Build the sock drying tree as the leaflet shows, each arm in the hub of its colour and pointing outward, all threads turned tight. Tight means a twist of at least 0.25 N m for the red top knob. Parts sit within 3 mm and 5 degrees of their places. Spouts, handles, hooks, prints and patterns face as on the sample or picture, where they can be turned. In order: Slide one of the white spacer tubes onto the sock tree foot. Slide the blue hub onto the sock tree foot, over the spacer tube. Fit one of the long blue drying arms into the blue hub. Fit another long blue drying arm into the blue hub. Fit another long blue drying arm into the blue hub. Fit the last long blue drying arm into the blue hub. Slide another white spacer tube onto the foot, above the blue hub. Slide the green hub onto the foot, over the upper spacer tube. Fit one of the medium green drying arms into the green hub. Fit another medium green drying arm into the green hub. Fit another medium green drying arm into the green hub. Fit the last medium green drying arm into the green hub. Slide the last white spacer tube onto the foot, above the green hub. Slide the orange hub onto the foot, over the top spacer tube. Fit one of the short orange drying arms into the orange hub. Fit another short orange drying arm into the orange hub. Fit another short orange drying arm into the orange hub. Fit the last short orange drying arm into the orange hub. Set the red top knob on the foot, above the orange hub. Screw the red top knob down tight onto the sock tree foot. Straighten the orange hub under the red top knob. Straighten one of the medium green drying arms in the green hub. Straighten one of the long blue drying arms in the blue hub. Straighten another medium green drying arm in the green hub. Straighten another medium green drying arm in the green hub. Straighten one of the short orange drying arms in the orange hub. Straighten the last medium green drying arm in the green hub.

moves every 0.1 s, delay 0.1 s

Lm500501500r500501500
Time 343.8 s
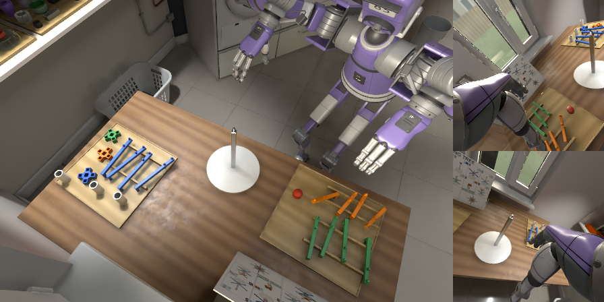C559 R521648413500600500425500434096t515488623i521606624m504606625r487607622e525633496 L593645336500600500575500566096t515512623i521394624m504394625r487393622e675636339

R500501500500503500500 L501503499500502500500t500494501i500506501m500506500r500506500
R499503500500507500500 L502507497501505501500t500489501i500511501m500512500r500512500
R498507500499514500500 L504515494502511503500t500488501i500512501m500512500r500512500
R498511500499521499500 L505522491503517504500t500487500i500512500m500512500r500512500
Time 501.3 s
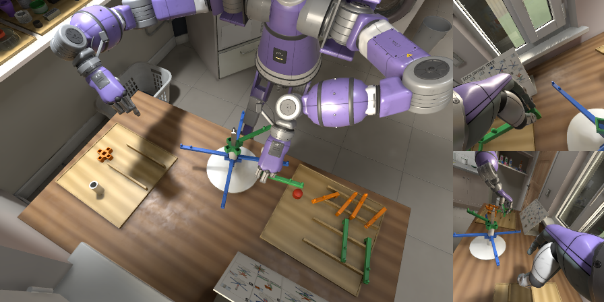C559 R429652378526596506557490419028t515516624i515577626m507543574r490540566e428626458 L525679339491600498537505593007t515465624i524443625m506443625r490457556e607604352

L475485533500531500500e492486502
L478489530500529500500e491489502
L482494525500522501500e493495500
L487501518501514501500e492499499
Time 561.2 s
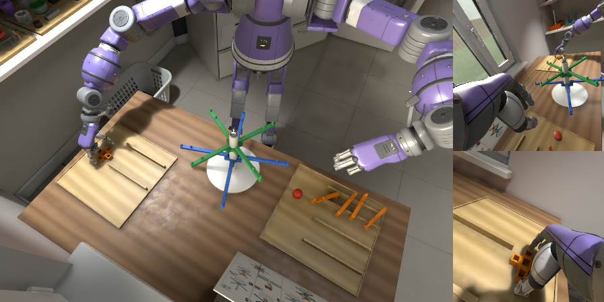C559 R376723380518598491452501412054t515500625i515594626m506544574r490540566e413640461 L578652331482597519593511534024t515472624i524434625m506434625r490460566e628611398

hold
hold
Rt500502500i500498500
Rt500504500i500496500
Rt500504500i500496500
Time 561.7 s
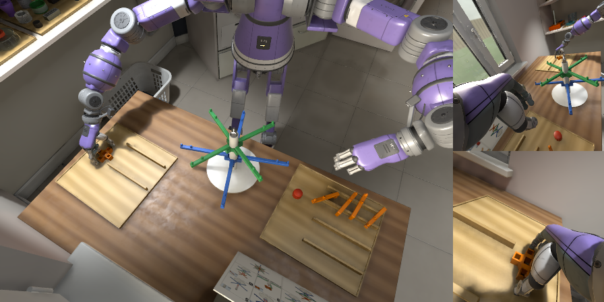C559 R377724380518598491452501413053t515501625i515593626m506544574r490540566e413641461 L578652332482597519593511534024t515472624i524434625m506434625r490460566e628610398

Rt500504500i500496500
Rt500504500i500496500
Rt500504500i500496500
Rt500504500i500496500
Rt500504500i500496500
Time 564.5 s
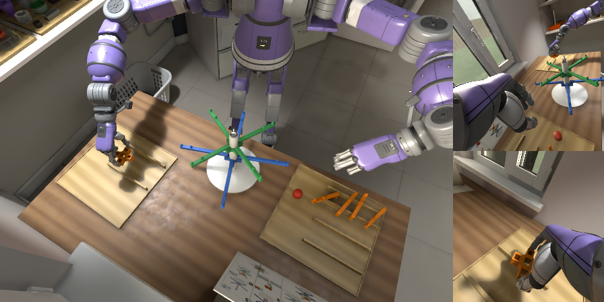C559 R410699364520598495472501404040t515509625i515583626m506545563r490542556e411631461 L578652332482597519593511534024t515472624i524434625m506434625r490460566e628610398

R556469491e500493493
R555469494500499500500e500494494
R557468496
R557471498500499499500
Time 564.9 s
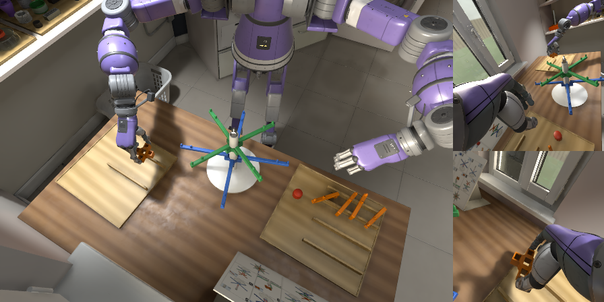C559 R432686361520598495474500403040t515509625i515583626m506545563r490542556e411628459 L578651332482597519593511534024t515472624i524434625m506434625r490460566e628610398

R557470499
R558470500
R556472502
R557471502
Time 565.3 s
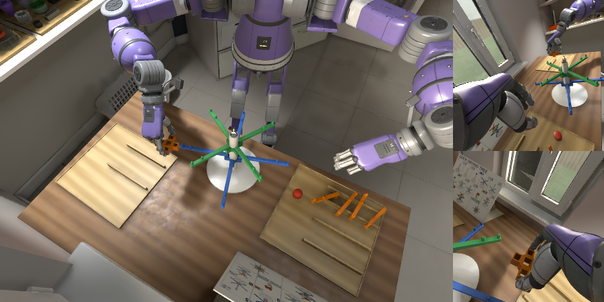C559 R459673361520598495475500403040t515509625i515583626m506545563r490542556e413628449 L578652332482597519593511534024t515472624i524434625m506434625r490460566e628611398

R557472503e513496464
R558472503501499500500e516493460
R556474503501498500500e520493459
R555476504e523494459
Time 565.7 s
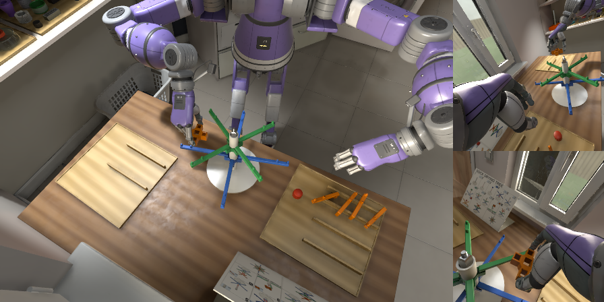C559 R479662363520598495475500403040t515509625i515583626m506545563r490542556e418627438 L578651332482597519593511534024t515472624i524434625m506434625r490460566e628611398

R553479504e525493460
R543487503500499500500
R531494502
R517500501500499500500
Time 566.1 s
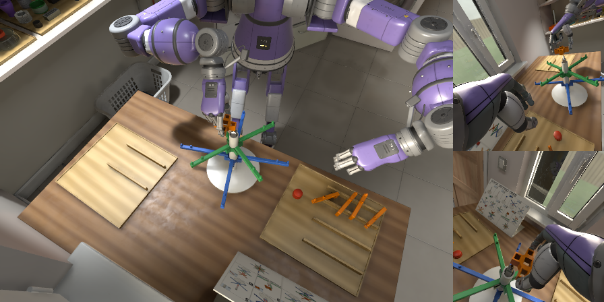C559 R500654365520598496477501403040t515509625i515583626m506545563r490542556e428624423 L578652332482596519593511534024t515472624i524434625m506434625r490460566e628611398

R507503501
R502503500
hold
hold
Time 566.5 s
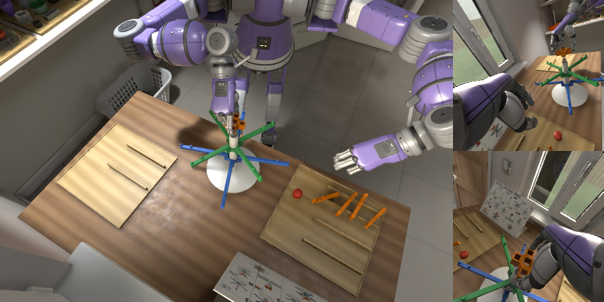C559 R505655366520598496478501403040t515509625i515583626m506545563r490542556e432625419 L578652332482597519593511534024t515472624i524434625m506434625r490460566e628611398

hold
R499501500
R500503500t500516499r500501500
R500506500
R500508500500499499500
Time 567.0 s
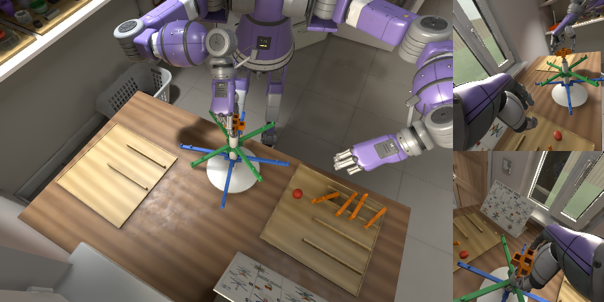C559 R505655366520598496478501403040t515509625i515583626m506545563r490543556e431625419 L578652332482597519593511534024t515472624i524434625m506434625r490460566e628611398

R499509500
R500511500
R500512500
R500513500
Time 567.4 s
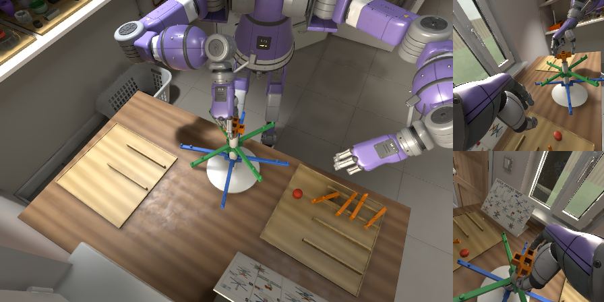C559 R505660366521598496479501402040t514509625i515583626m506545563r490543556e431627420 L578652332482597519593511534024t515472624i524434625m506434625r490460566e628611398

R500513500
R500512500
R500510500
R500506500
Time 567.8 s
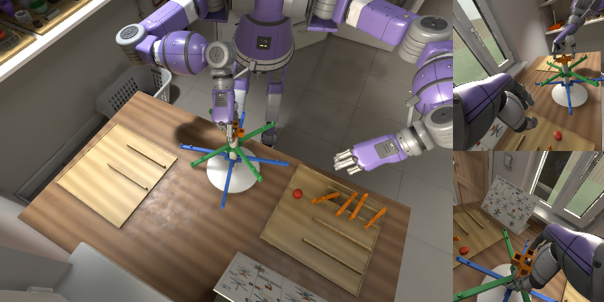C559 R505665366521598496479501402040t514509625i515583626m506545563r490543556e431630421 L578652332482597519593511534024t515472624i524434625m506434625r490460566e628611398

R500503500
hold
hold
Rt500508500i501492500 L502503501500496500500t500501500
Rt499500500i500499500 L505507501499490499500
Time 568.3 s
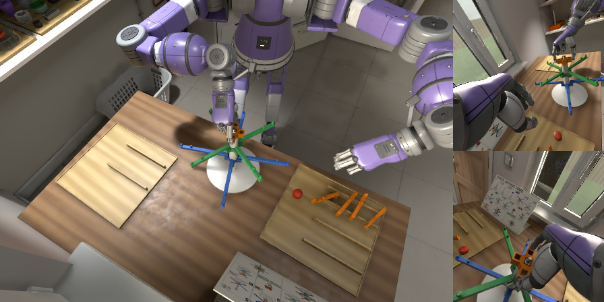C559 R505666366521598496479501402040t514509625i515583626m506545563r490543556e431631421 L578652332482597519593511535024t515472624i524434625m506434625r490460566e628611398

Rt500499500i500501500 L511513502498481498500
Rt500499500i500502500 L515517503498474498500
Rt500498500i500502500 L519523503498468498500
Rt500497500i500503500 L520527502498465497500e529497531
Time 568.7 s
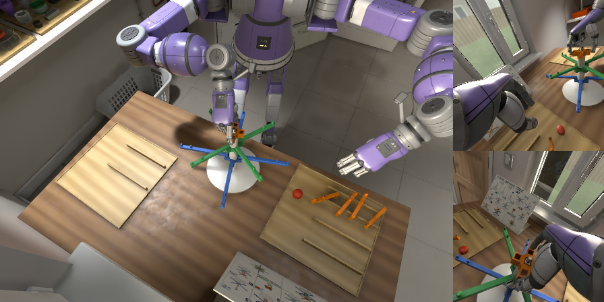C559 R505666366521598496479501402043t514507625i515586626m506545563r490543556e431631421 L582658332480597512580509560025t515473624i524434625m506434625r490460566e637611406

Rt500493500i500507500m500499504r500498504 L520531501498464496500
R500499500m500499506r500499505 L519531499498464496500
R500496500m500500506r500499505 L520534496499464496500
R499492500t501499500m500500506r500499505 L520534494500465496500e503506503
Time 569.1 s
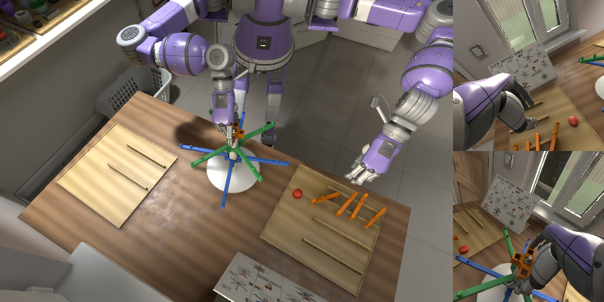C559 R505666366521598496479501402052t514501625i515592626m506544567r490542560e431631421 L591670332483599500541507591025t515473624i524434625m506434625r490460566e646610416

R496486500500498500500m500500505r500499505e496489502 L519536492500465495500
R490482501500496500500m500499505r500499504 L520537490500463495500
R477481502499490500500 L519535489500463495500
R465485503498483500500 L518535489501463496500
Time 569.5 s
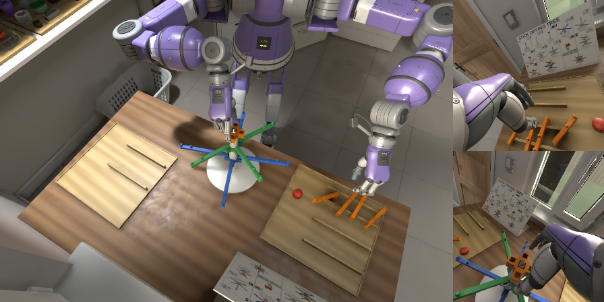C559 R502660366521598497483501402052t515501625i515593626m506544573r490541565e429628423 L599685329491599494493505600025t515473624i524434625m506434625r490460566e645613415

R451488504497475499500 L516533489502463496500
R440491505497471499500t500501500i500499500 L515532489503463496500e470512471
R434493506497470498500t500506500i500493500 L514529490503466496500e468511472
R432493506497471498500t500511500i500489500 L512525492503469497500
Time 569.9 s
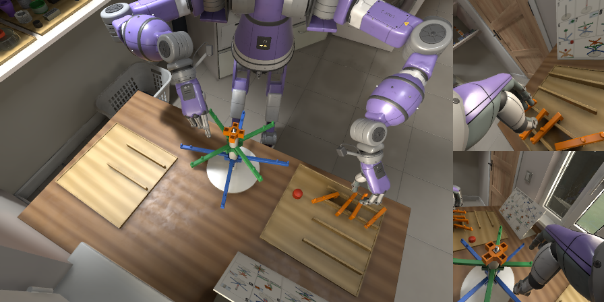C559 R481655367523597501518497402051t515501625i515592626m506543574r490540566e416625441 L606698325498600495446503584025t515473624i524434625m506434625r490460566e637619405

R434494507497475498500t500510500i500489500 L509518494502476498500
R436494508497478499500t500510500i500490500 L506511496502484499500
R435496510498481499500t500502500i500495500 L503507498501491499500
R436497511499484499500t500502500i500497500
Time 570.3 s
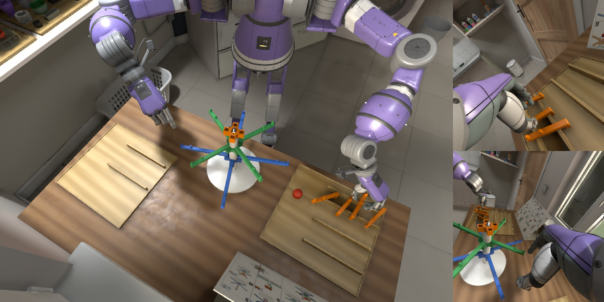C559 R454652369524597505549492413033t515513625i515579626m506543574r490540566e411624456 L610705324501600498423502564025t515473624i524434625m506434625r490460566e627623397

R441498511499488499500t500502500e500498502
R447499510499492499500e500496499
R461500508499495500500i500496499
R475501505500497501500t500506499i501492499m500500498r500500498
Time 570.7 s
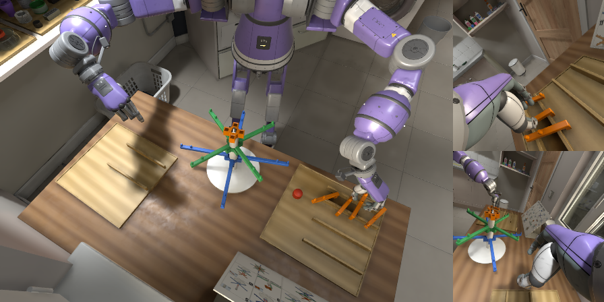C559 R430652373526596507561489422030t515515625i515577626m506543574r490540566e411623457 L609705323502600498422503563025t515473624i524434625m506434625r490460566e626623397

R487500503500498501500t500501500i500501500m500501500r500500501
R495500501r500500501
Ri500504500m500500501
Ri500501500
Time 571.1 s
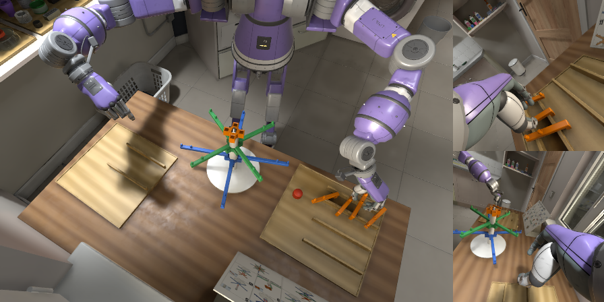C559 R425652374525596508563489423029t515517625i515577625m506544574r490540566e411623457 L609705323502600498423503563025t515473624i524434625m506434625r490460566e626624397

hold
L499504496
L498509492
L496517488
L496522486
